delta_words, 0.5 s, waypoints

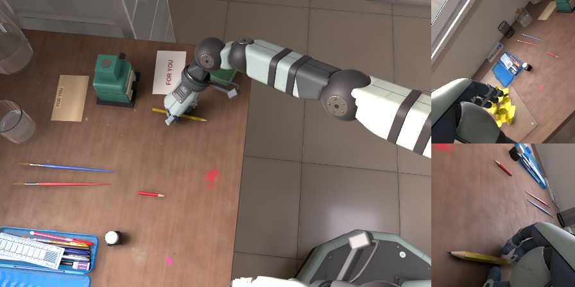R -96 895 401, -6 100 8, -76 0 -65, 12, tips 14 22 91, 14 57 92, 5 36 63, -9 34 55. L 67 618 -4, 0 100 0, 99 0 -12, 81, tips 13 10 103, 18 -89 104, 3 -89 105, -11 -90 102. Camera 896, -2 94 34, 100 2 0

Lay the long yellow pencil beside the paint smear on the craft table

R down 3 tipaway 0 open 1t500500500i500500500m499500500r500500499 L right 0 tipaway 0
